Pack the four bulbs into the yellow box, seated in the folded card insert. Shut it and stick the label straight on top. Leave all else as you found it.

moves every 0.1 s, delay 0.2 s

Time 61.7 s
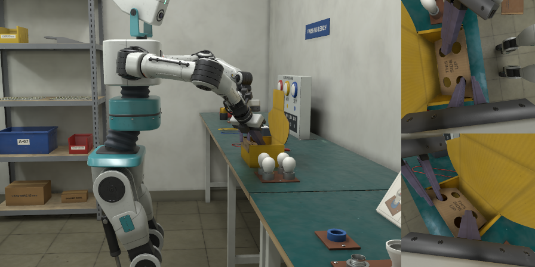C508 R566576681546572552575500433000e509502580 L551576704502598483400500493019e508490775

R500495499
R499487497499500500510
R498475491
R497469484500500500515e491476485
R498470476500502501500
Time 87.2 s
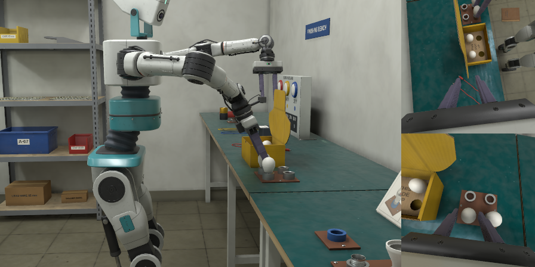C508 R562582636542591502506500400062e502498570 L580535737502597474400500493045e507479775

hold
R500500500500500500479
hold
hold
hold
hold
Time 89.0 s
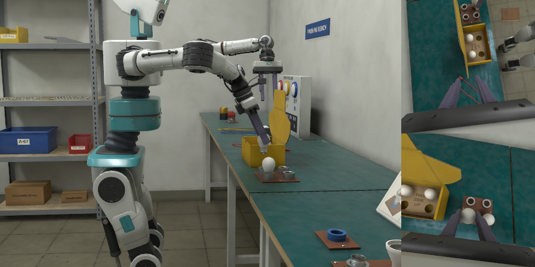C508 R562563640543590503507500400044e503488571 L580535737502597474400500493045e507479775

R499496553e525496544
R499499554501500500500e522498546
R499500554
R498500554
R498501554
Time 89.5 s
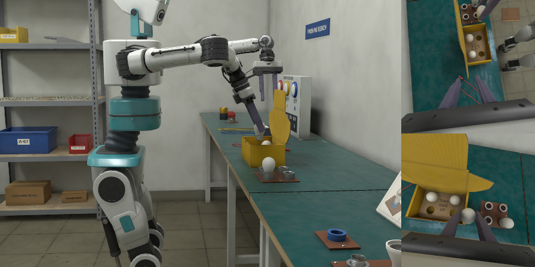C508 R562558663542591502506499400044e515485592 L580535737502597474400500493045e507479775

R499502553
R499504550
R499511542
R499519533
R499521520
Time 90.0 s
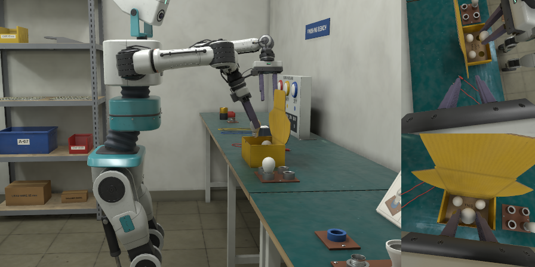C508 R561559695542591502506500400044e521487620 L580535737502597474400500493045e507479775

R500518509
R500510503
hold
R500500500
hold
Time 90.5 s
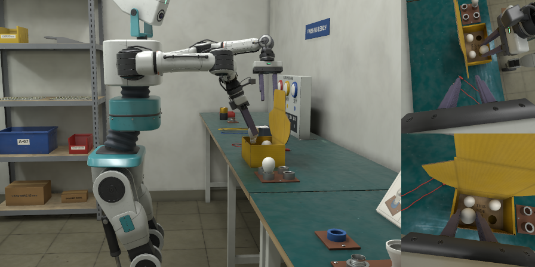C508 R561567705542591503506500400044e521493630 L580535737502597474400500493045e507479775

hold
hold
hold
R500500499
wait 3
R500506500
R500513500
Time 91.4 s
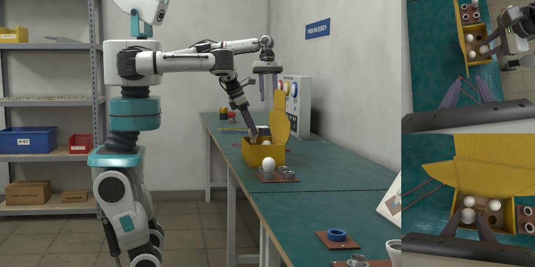C508 R561568704542591503506500400044e521493630 L580535737502597474400500493045e507479775

R501521500
R501526500
R500526500
R500521500e499508503
R500513500
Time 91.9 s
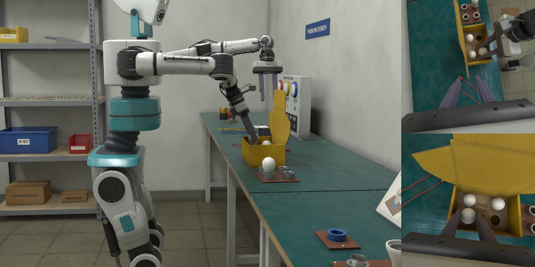C508 R561576704542591503506500400044e521497630 L580535737502597474400500493045e507479775

R500507500500500500510
R500503500
R500501500
hold
hold
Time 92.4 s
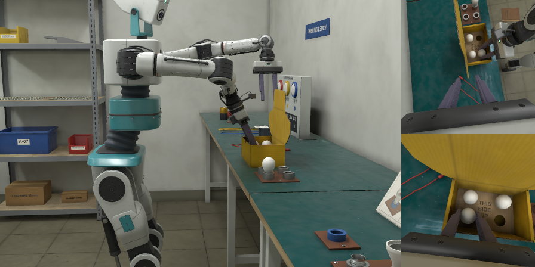C508 R561583704542591503506500400044e521500632 L580535737502597474400500493045e507478775

hold
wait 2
R499492500
R497483499
R496471498
R495464496500500500503
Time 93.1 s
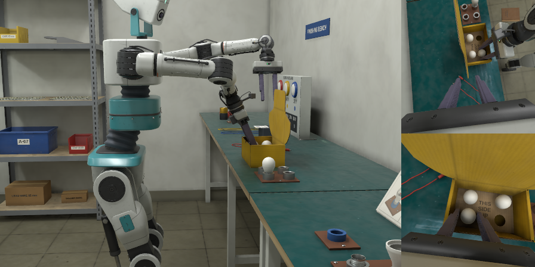C508 R561582704542591503506500400054e521500631 L580535737502597474400500493045e507478775

R495466486
R497475474
R500486462
R502494453
R502498449
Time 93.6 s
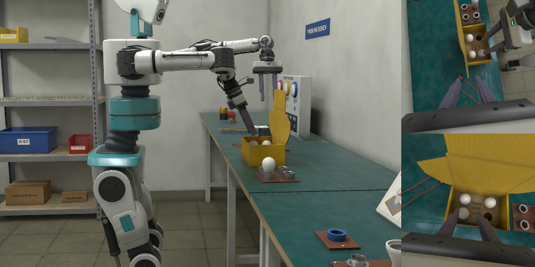C508 R559565698543590503506500400057e522490623 L580535737502597474400500493045e507478775

R501499449499500500503e490493452
R501499449e487495453
R502499449e484496454
R502499448
R502499449500500501500
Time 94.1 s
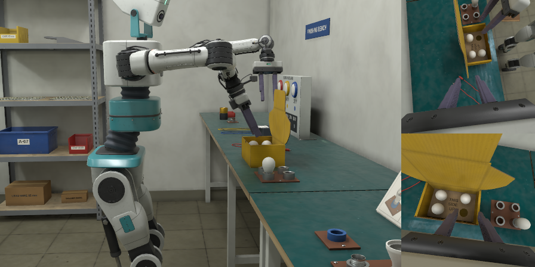C508 R559563671543590503507500400060e517488597 L580535737502597474400500493045e507479775

R502499449
R502500449500500500503
R501503449e470500464
R501507450
R502509452
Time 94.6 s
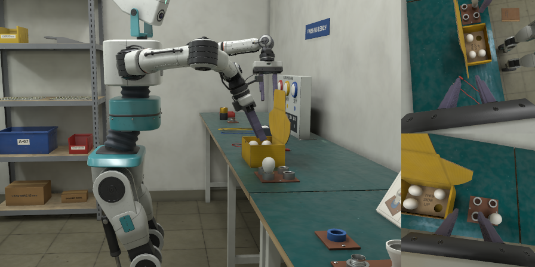C508 R560563643543590503507501400060e504488573 L580535737502597474400500493045e507479775

R502510456
R501508466
R500505478
R500503490
hold
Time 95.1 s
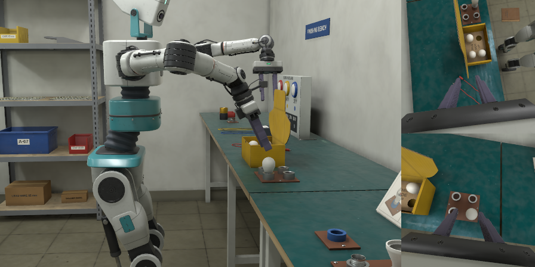C508 R561567619543590504507501400063e488490558 L580535737502597474400500493045e507479775

hold
hold
hold
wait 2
R501500501
hold
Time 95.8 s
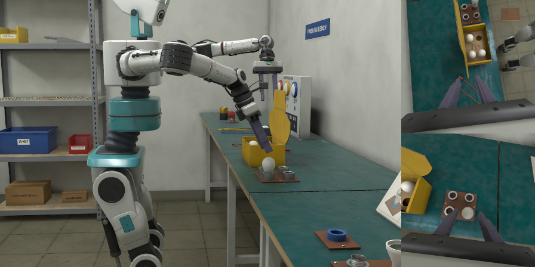C508 R561568617543590503507500400063e487491557 L580535737502597474400500493045e507479775

R500500500
hold
R500501500
R501505500
R502512500
R503520500
R504526501e509506506
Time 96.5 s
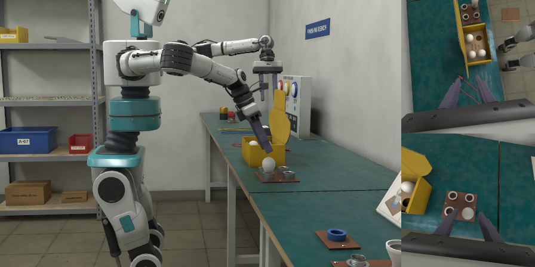C508 R561569617543590503507500400063e487491557 L580535737502597474400500493045e507479775

R505525500
R504521501500500500500
R503514500
R502507500
hold
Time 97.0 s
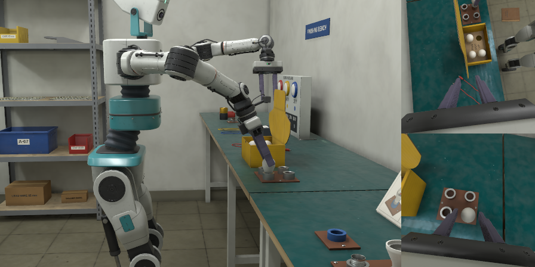C508 R563581617542591503507500400063e491495560 L580535737502597474400500493045e507478775

hold
hold
R501500500500500500478
hold
hold
hold
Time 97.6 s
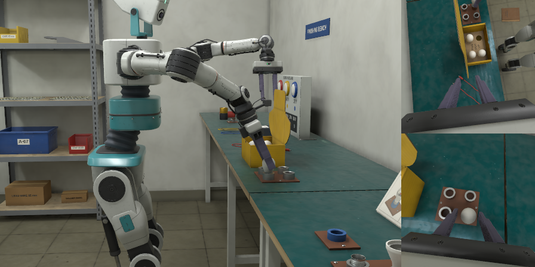C508 R564583617542591503507500400063e491496560 L580535737502597474400500493045e507478775

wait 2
R499500500500500500497
R499500500500500500497
R500500500500500500497
R500500500500500500497
R500500500500500500497
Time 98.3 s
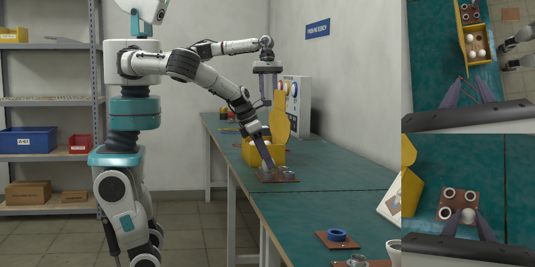C508 R564583617542591503507500400044e491496560 L580535737502597474400500493045e507478775

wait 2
R500494500
R500487500
R500475500
R500465501
R500459506e498483499
R500460512
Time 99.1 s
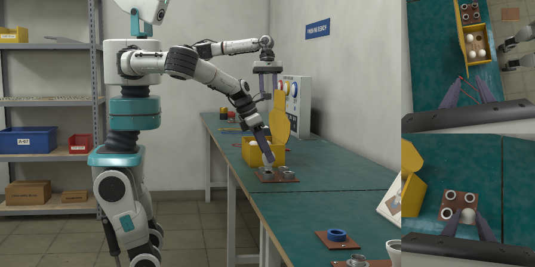C508 R564575617543590503507500400044e490494559 L580535737502597474400500493045e507478775

R500469524
R499479536
R499489544
R500495548e531492533
R499499550e530493535
